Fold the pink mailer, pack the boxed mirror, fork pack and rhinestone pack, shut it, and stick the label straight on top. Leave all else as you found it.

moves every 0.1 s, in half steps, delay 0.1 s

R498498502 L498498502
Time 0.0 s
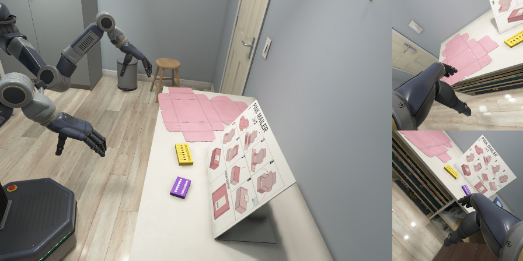C535 R431635391500600500595500531096t515488623i521606624m504606625r487607622l472604602e362636347 L448619507500600500405500469096t515512623i521394624m504394625r487393622l472396602e376622475

hold
L496498510500500498500
L495496520502498496500
L497492532504498496500e507512524
L494490544508498494500e511514534
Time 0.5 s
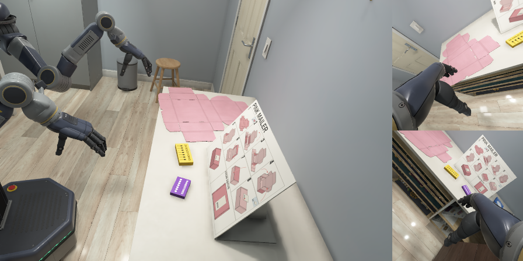C535 R431635391500600500595500531096t515488623i521606624m504606625r487607622l472604602e362636347 L448619509501600501405501468096t515512623i521394624m504394625r487393622l472396602e376622475

L492490554510498492500e509520538
L490486560510498490500e508522546
L486486568512496490500e508524556
L481486573516498491500e506528562
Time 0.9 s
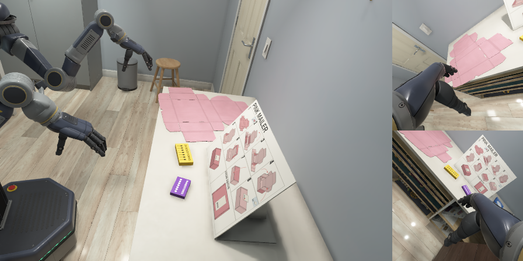C535 R431635391500600500595500531096t515488623i521606624m504606625r487607622l472604602e362636347 L447617520506599508406509467096t515512623i521394624m504394625r487393622l472396602e378627484

L477486577518500493500e502530568
L473488577520500493500e497532574
L469490575522502493500e489536580
L465490571524506493500e483536583
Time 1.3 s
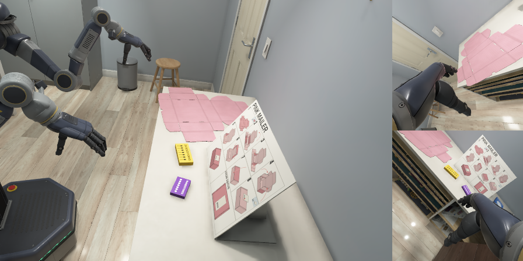C535 R431635391500600500595500531096t515488623i521606624m504606625r487607622l472604602e362636347 L443614537512597522407519468096t515512623i521394624m504394625r487393622l472396602e378633499

L464490565524508495500e477532585
L466490555524512497500e471530587
L470486543524516495500e469522585
L477480531522518493500e465516585
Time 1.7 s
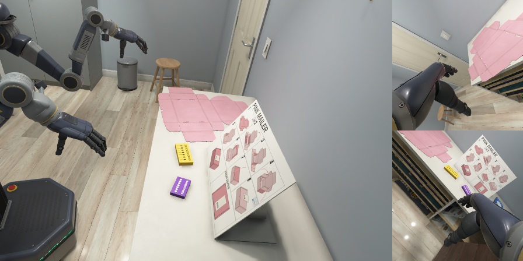C535 R431635391500600500595500531096t515488623i521606624m504606625r487607622l472604602e362636347 L436611552518590539406528479096t515512623i521394624m504394625r487393622l472396602e373641518

L485474519520522493500e465504587
L492470508520528493500e463494589
L494470498518530493500e461488589
L492478492514530495500e455482588
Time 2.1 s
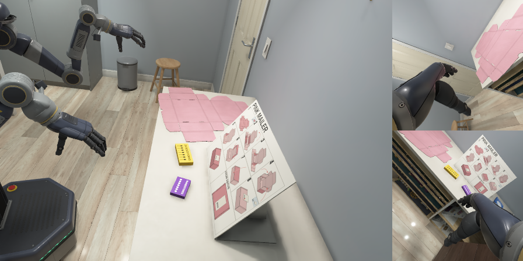C535 R431635391500600500595500531096t515488623i521606624m504606625r487607622l472604602e362636347 L434606556530581550406534501096t515512623i521394624m504394625r487393622l472396602e365642537

L490490488510532500500e449476586
L485506485508532506500e441472582
L479522483506528510500e435474576
L471538485501526514500e429474570
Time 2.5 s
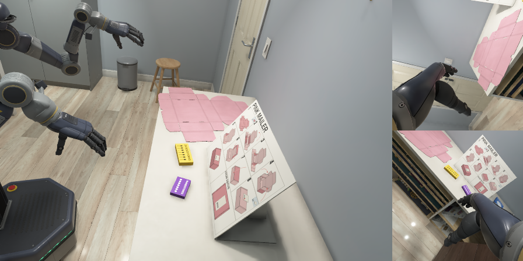C535 R431635391500600500595500531096t515488623i521606624m504606625r487607622l472604602e362636347 L432604554541577549409532526096t515512623i521394624m504394625r487393622l472396602e354637556

L464550487495524520500e424472563
L456560490491522524500e420472553
L448564492487518524500e418474545
L444566492483514525500e421474537
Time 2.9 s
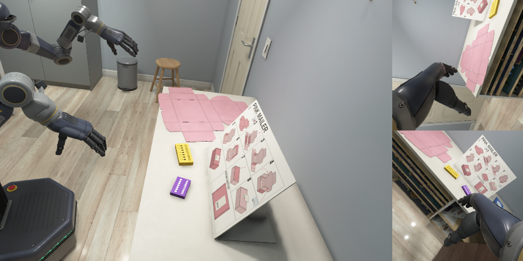C535 R431635391500600500595500531096t515488623i521606624m504606625r487607622l472604602e362636347 L425615550538583541412520542096t515512623i521394624m504394625r487393622l472396602e337631570

L440566492481510527500e423474529
L438562494481506525500e427476521
L436558494479504523500e429480515
L438552492477502523500e438480510
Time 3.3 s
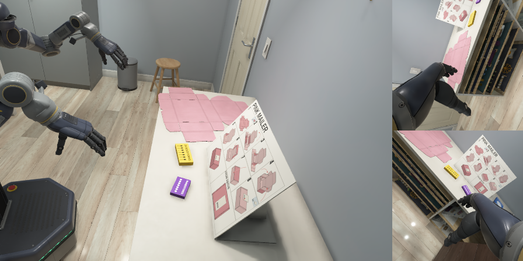C535 R431635391500600500595500531096t515488623i521606624m504606625r487607622l472604602e362636347 L411630548524593527412509548096t515512623i521394624m504394625r487393622l472396602e319626576

L442544492477500521500e444480506
L450536492479498517500e452482502
L454530492481498515500e458484500
L462522493486498513500e466486501
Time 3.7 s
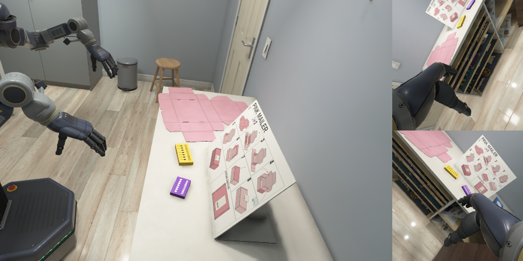C535 R431635391500600500595500531096t515488623i521606624m504606625r487607622l472604602e362636347 L398641546509599511412503547096t515512623i521394624m504394625r487393622l472396602e306622578

L470516493488498510500e476490499
L478510495490498508500e482494499
L486506497e490496500
hold
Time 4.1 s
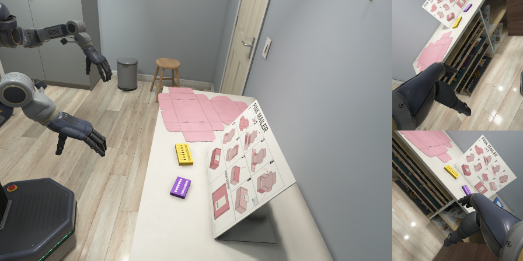C535 R431635391500600500595500531096t515488623i521606624m504606625r487607622l472604602e362636347 L391645544501600501411500545096t515512623i521394624m504394625r487393622l472396602e299620578

hold
hold
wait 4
R497508526500482500500
R496516552500466500500
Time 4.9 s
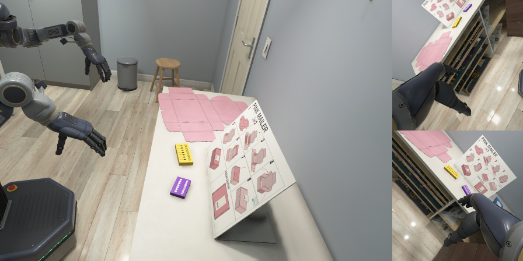C535 R431635391500600500595500531096t515488623i521606624m504606625r487607622l472604602e362636347 L391645544500600500411500545096t515512623i521394624m504394625r487393622l472396602e299620578

R496518562500460500500 L498498500
R496518562500458500500
R496516560500458498500
R498516560502460498500e524502513
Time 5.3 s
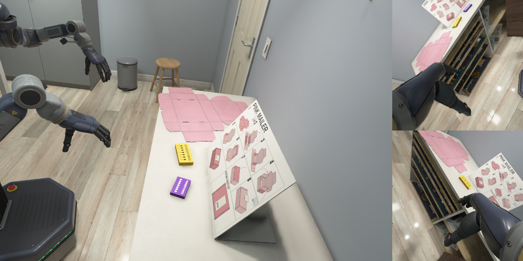C535 R430639404499600500582501557096t515488623i521606624m504606625r487607622l472604602e367639349 L391645544500600500411500545096t515512623i521394624m504394625r487393622l472396602e299620578

R496518560502460500500
R496518560500460500500
R496518560500460500500
R498516556500462500500
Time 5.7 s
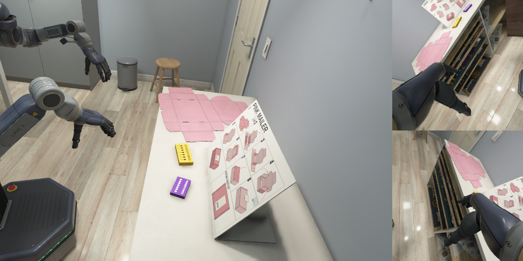C535 R430643417500600500561500580096t515488623i521606624m504606625r487607622l472604602e373639353 L391645544500600500411500545096t515512623i521394624m504394625r487393622l472396602e299620578

R499510534502476500500
R498502510
hold
hold
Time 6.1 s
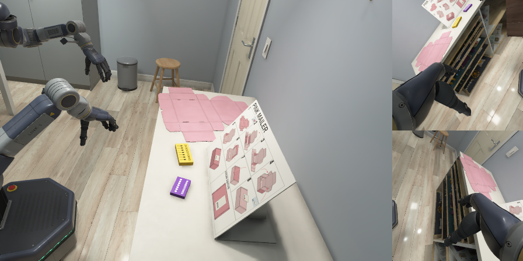C535 R430645425500600500545500589096t515488623i521606624m504606625r487607622l472604602e378639356 L391645544500600500411500545096t515512623i521394624m504394625r487393622l472396602e299620578

hold
hold
R498494500 L498496500
R498482498e500480496 L498482498e502484500
R498466498e500462496 L498466498e502466500
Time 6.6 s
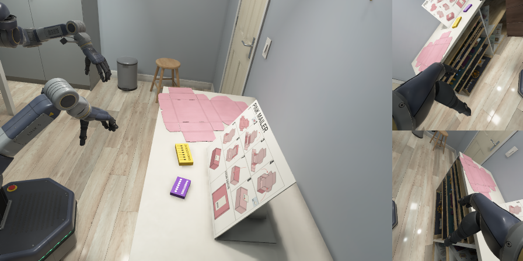C535 R430645425500600500545500589096t515488623i521606624m504606625r487607622l472604602e378639355 L391645544500600500411500545096t515512623i521394624m504394625r487393622l472396602e299620578

R498454498e502454498 L498454500e502456500
R498448500e506454500 L498448500e504454502
R498452500e504456500 L498452500e504456502
R498460500e502460500 L498458500e502460500
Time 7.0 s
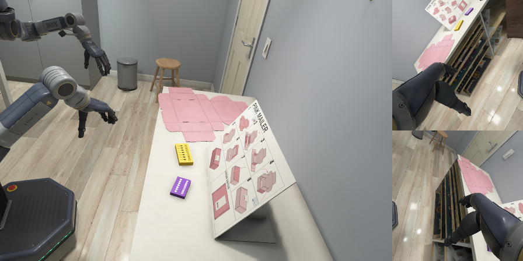C535 R430635425500600500545500589096t515488623i521606624m504606625r487607622l472604602e379630355 L391636544500600500411500545096t515512623i521394624m504394625r487393622l472396602e299611578

R498468500e498466502 L498468500e500464498
R498482500e494476504 L498482498e498476498
hold
hold
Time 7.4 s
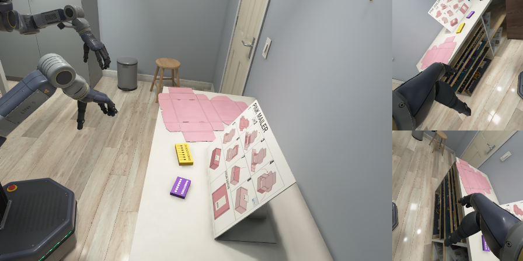C535 R430629425500600500545500589096t515488623i521606624m504606625r487607622l472604602e378622355 L391629544500600500411500545096t515512623i521394624m504394625r487393622l472396602e299603578

hold
hold
L498498500
B503501500
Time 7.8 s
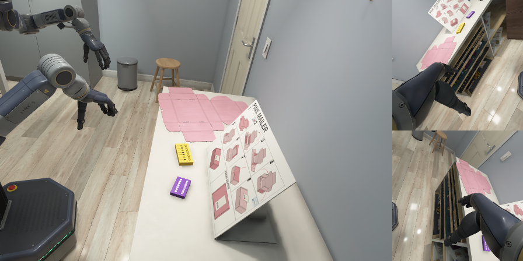C535 R430629425500600500545500589096t515488623i521606624m504606625r487607622l472604602e378622355 L391629543500600500411500545096t515512623i521394624m504394625r487393622l472396602e299603578

B509504499
B518507498
B526510497
R504500504 B534513496
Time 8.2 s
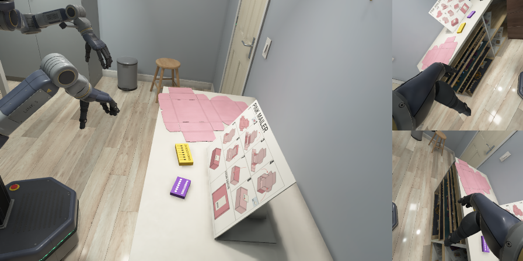C535 R432628427500600501545499589096t515488623i521606624m504606625r487607622l472604602e381622358 L394628545500600501411500546096t515512623i521394624m504394625r487393622l472396602e303603580

B540516495
B546518494
B551520494
B555521493
